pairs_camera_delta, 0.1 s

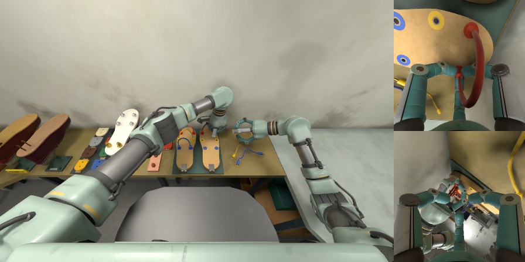R 186 3 646, -78 9 62, -25 86 -44, 37, tips 0 -26 133, 23 13 132, -23 13 132. L 98 11 717, -2 64 77, -69 -56 45, 7, tips 0 12 131, 11 -6 132, -9 -5 132. Base. Head 0 49. Camera 581, 0 -66 -75

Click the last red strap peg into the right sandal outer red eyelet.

R: position x=+0 y=+0 z=+0 grip=-5 thumb thumb_x=+0 thumb_y=+1 thumb_z=+0 index index_x=-1 index_y=+0 index_z=+0 middle middle_x=+1 middle_y=+0 middle_z=+0 | L: position x=+0 y=+0 z=+0 grip=+1 thumb thumb_x=+0 thumb_y=+2 thumb_z=+0 index index_x=+1 index_y=-1 index_z=+0 middle middle_x=-1 middle_y=-1 middle_z=+0 | base forward=+0 left=+0 turn_left=+0.0
